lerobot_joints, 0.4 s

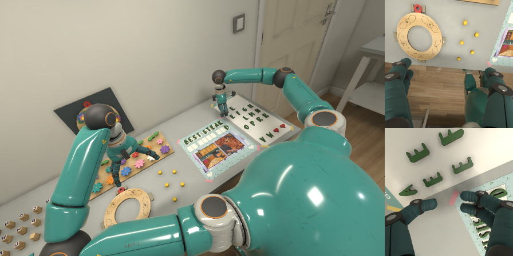R joints 109 61 -69 83 -88 93 71, 593 -210 28, -2 0 -100, -91 42 2, 36, tips 0 -27 130, 12 26 131, -12 26 131. L joints 106 101 -37 115 -60 115 -39, 385 338 235, 0 -1 -100, 0 -100 1, 126, tips 0 75 145, 12 -74 147, -12 -74 147. Torso joints 343. Base. Camera -43 298 717, 66 -30 -69, -55 -82 -17
{"right_j1.pos": 109.0, "right_j2.pos": 61.4, "right_j3.pos": -69.1, "right_j4.pos": 83.1, "right_j5.pos": -87.7, "right_j6.pos": 93.1, "right_j7.pos": 71.1, "right_grip.pos": 29, "right_thumb_x.pos": 0.0, "right_thumb_y.pos": -27.5, "right_thumb_z.pos": 129.5, "right_index_x.pos": 11.5, "right_index_y.pos": 25.9, "right_index_z.pos": 130.9, "right_middle_x.pos": -11.5, "right_middle_y.pos": 26.2, "right_middle_z.pos": 131.0, "left_j1.pos": 105.9, "left_j2.pos": 100.5, "left_j3.pos": -36.8, "left_j4.pos": 114.5, "left_j5.pos": -60.1, "left_j6.pos": 115.4, "left_j7.pos": -38.8, "left_grip.pos": 100, "left_thumb_x.pos": 0.0, "left_thumb_y.pos": 75.1, "left_thumb_z.pos": 145.4, "left_index_x.pos": 11.5, "left_index_y.pos": -74.0, "left_index_z.pos": 146.6, "left_middle_x.pos": -11.5, "left_middle_y.pos": -74.0, "left_middle_z.pos": 146.6, "t1.pos": 342.7, "forward.pos": 0.0, "left.pos": 0.0, "turn_left.pos": 0.0}

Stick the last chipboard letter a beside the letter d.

{"right_j1.pos": 110.7, "right_j2.pos": 54.4, "right_j3.pos": -70.0, "right_j4.pos": 60.1, "right_j5.pos": -90.0, "right_j6.pos": 92.6, "right_j7.pos": 59.9, "right_grip.pos": 29, "right_thumb_x.pos": 0.0, "right_thumb_y.pos": -27.7, "right_thumb_z.pos": 130.0, "right_index_x.pos": 11.5, "right_index_y.pos": 25.1, "right_index_z.pos": 130.8, "right_middle_x.pos": -11.5, "right_middle_y.pos": 26.3, "right_middle_z.pos": 131.0, "left_j1.pos": 105.9, "left_j2.pos": 100.6, "left_j3.pos": -36.7, "left_j4.pos": 114.6, "left_j5.pos": -60.0, "left_j6.pos": 115.4, "left_j7.pos": -38.8, "left_grip.pos": 100, "left_thumb_x.pos": 0.0, "left_thumb_y.pos": 75.1, "left_thumb_z.pos": 145.4, "left_index_x.pos": 11.5, "left_index_y.pos": -74.0, "left_index_z.pos": 146.6, "left_middle_x.pos": -11.5, "left_middle_y.pos": -74.0, "left_middle_z.pos": 146.6, "t1.pos": 342.7, "forward.pos": 0.0, "left.pos": -0.2, "turn_left.pos": 0.0}
